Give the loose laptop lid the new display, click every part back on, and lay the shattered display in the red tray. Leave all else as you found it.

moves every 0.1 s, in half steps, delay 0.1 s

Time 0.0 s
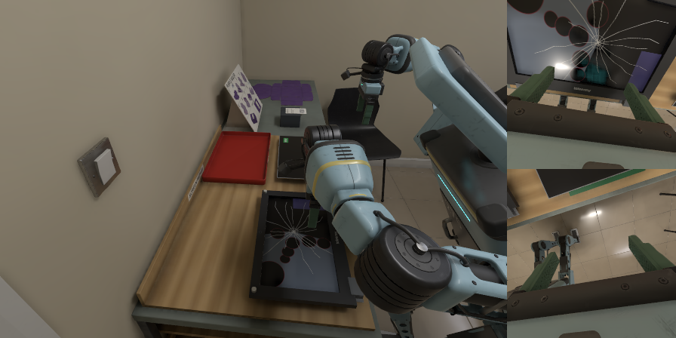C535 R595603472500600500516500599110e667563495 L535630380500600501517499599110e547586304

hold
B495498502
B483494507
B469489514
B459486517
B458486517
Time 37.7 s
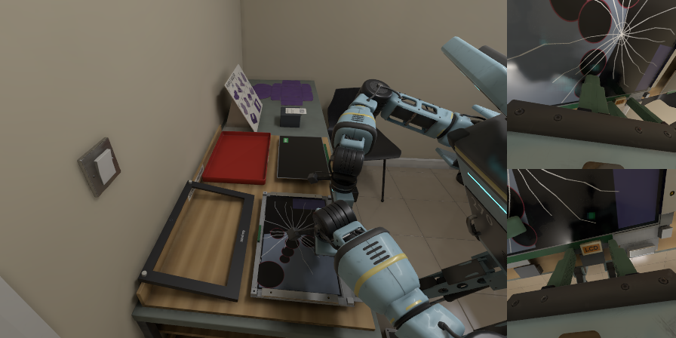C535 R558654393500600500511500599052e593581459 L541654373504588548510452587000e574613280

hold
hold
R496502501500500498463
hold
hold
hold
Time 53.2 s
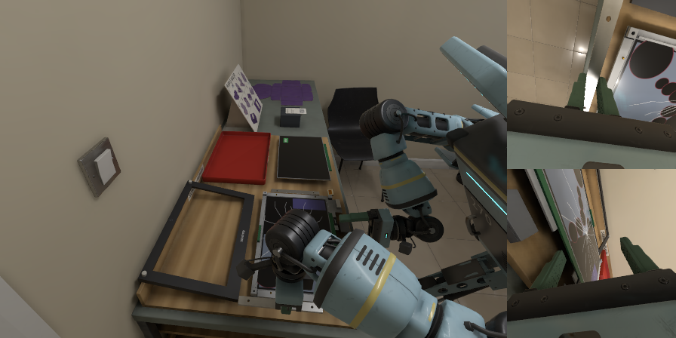C535 R554646375402515510485401502086e587582418 L512643321500600500511500599018e575596278

R479502501e501498506
hold
hold
R500500500502500500460
R500500500502500500460
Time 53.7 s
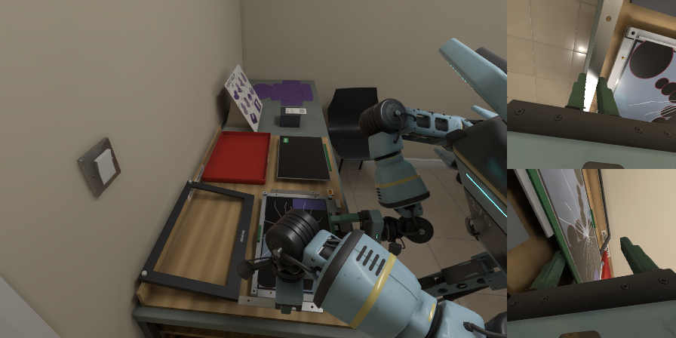C535 R549647375402516510484401502086e587582419 L512643321500600500511500599018e575597278

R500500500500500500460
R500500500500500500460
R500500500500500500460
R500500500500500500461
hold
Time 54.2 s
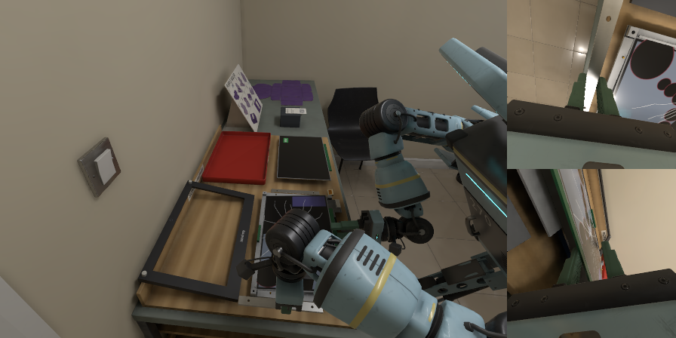C535 R549647375402516510484401501017e587582419 L512643321500600500511500599018e575597278

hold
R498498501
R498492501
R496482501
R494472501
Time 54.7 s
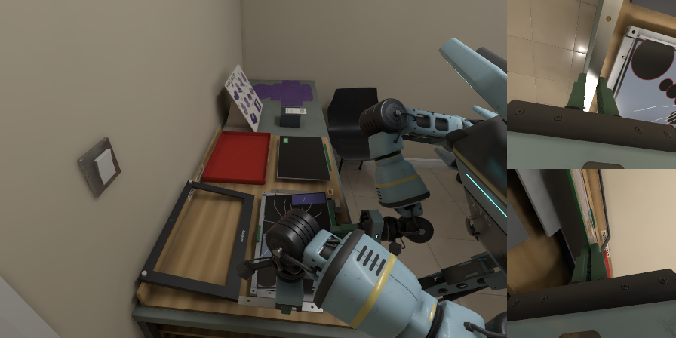C535 R549647375402516510484401502003e587581419 L512643321500600500511500599018e575597278

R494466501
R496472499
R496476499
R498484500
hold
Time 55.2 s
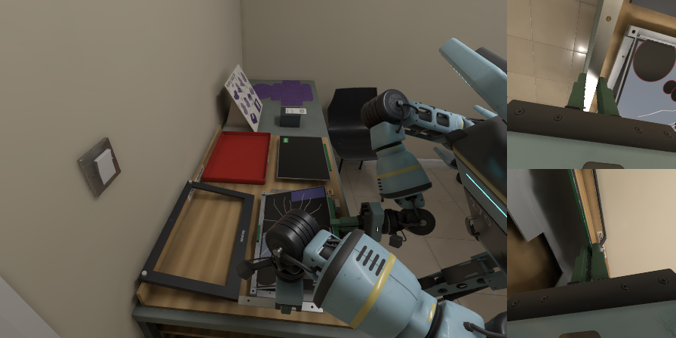C535 R548640375402517510483401501003e588576423 L512643321500600500511500599018e575597278

hold
R497496528e502490517
R494494558500502502500e504482542
R490492582500502500500e509476564
R489490594e512484594
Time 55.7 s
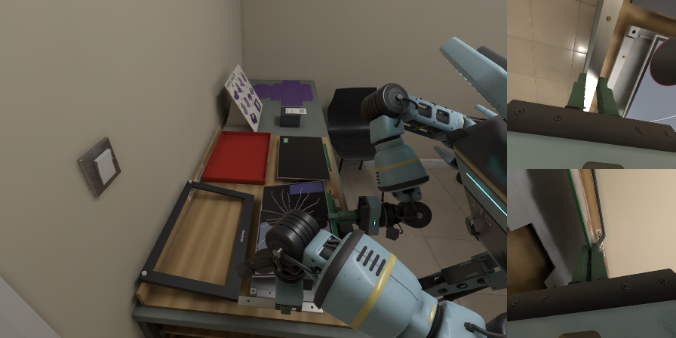C535 R547638381402517510483401502003e589573428 L512643321500600500511500599018e575596278

R490486600e515506623
R490490600e521528641
R488490600500504502500e534538646
R486490600e550542642
R482490599500502502500e566546636
